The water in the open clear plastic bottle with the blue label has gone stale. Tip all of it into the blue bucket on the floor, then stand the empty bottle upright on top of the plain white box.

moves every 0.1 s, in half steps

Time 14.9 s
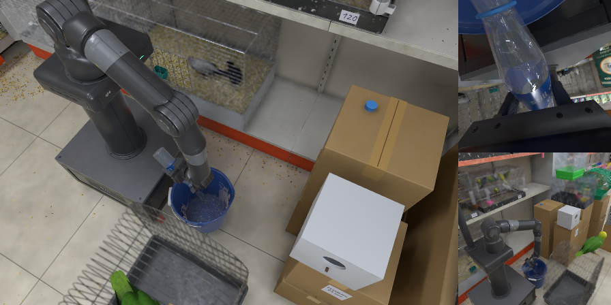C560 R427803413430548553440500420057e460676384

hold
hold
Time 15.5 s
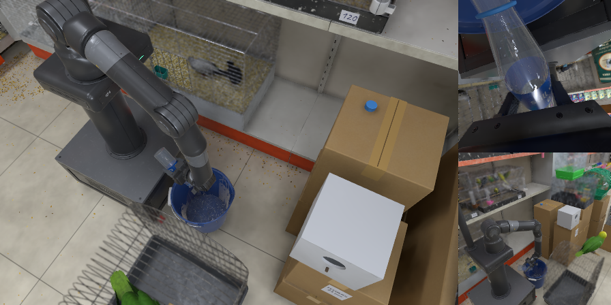C560 R428803413428544554440500420057e460677385

hold
hold
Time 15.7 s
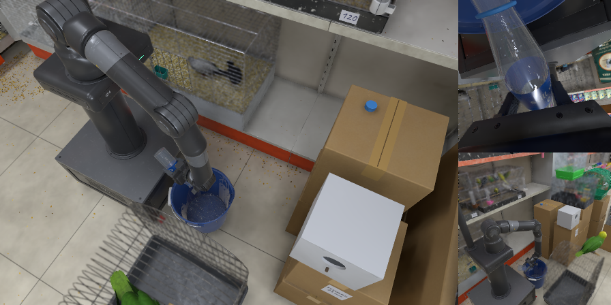C560 R428803413428544554440500420057e460677385

hold
hold
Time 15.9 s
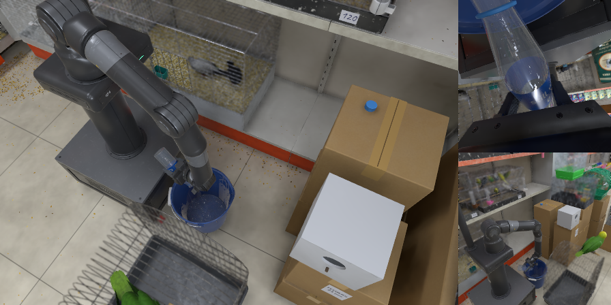C560 R428803413428544554440500420057e460677385

hold
hold
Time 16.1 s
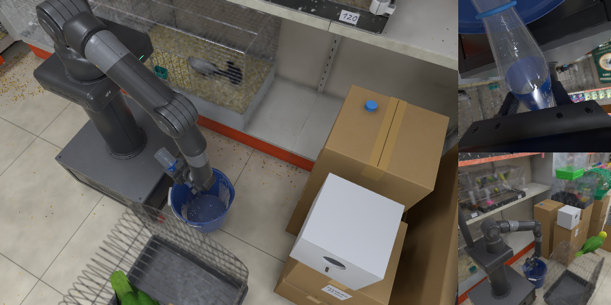C560 R428803413428544554440500420057e460677385

hold
hold
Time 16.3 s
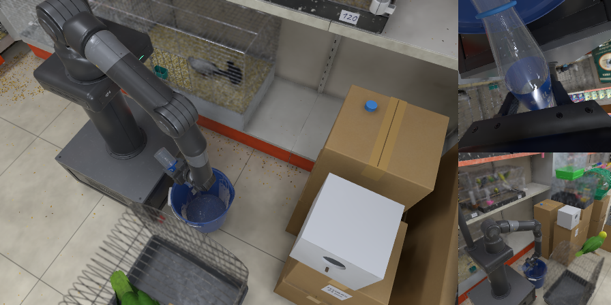C560 R428803413428544554440500420057e460677385

hold
hold
